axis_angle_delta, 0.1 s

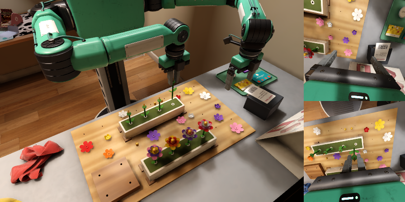R 491 101 205, 0 -1 -100, -1 100 -1, 17. L 634 317 205, 0 0 -100, 0 100 0, 110. Base. Camera 1005 -260 709, -64 32 -70, 49 87 -5

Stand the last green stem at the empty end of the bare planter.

right position: -0.5 0.8 -1.7; rotation: 1.00 0.04 -0.07 0.3; gripper: 1.5
left position: 0.0 0.0 0.0; rotation: 0.84 -0.54 -0.09 0.1
base: 0.0 0.0 0.0
